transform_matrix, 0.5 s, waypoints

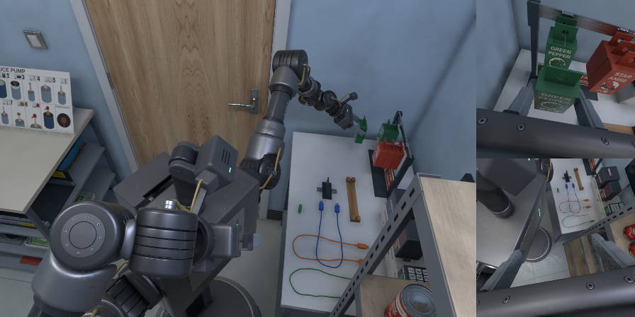R 236 -83 632, -9 54 -83, 84 49 23, 110. L 164 849 204, 71 42 -56, 51 -86 0, 57. Base. Camera 446 -288 1160, -43 52 -74, 76 64 0
right matrix: -0.533 0.841 -0.092 0.236 0.681 0.490 0.544 -0.083 0.503 0.228 -0.834 0.632; gripper: 0.110
left matrix: 0.483 0.507 0.714 0.164 0.288 -0.862 0.417 0.849 0.827 0.004 -0.562 0.204; gripper: 0.057
base: 0.000 0.000 0.000

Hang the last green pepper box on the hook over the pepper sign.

right matrix: -0.533 0.841 -0.092 0.236 0.681 0.490 0.544 -0.083 0.503 0.227 -0.834 0.632
left matrix: 0.478 0.516 0.711 0.199 0.293 -0.857 0.425 0.869 0.828 0.005 -0.561 0.209; gripper: 0.055
